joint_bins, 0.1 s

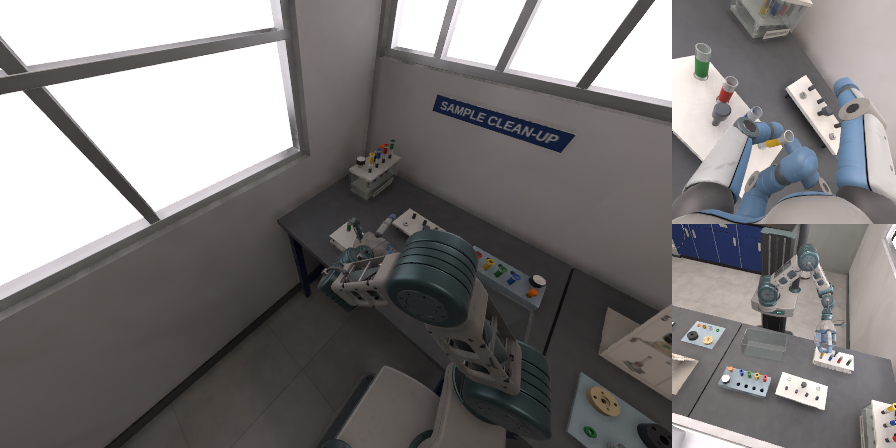R joints -12 -89 36 116 60 18 158, 435 402 117, 82 11 -56, 13 -99 1, 10, tips 0 -15 158, 94 0 158, 0 15 158, 24 0 98. Torso joints 585. Base. Camera -2 215 734, 49 44 -76, 67 -74 0

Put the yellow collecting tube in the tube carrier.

128 128 131 128 127 127 130 0 128 128 128 128 128 128 128 128 128 128 128 128 128 128 128 128
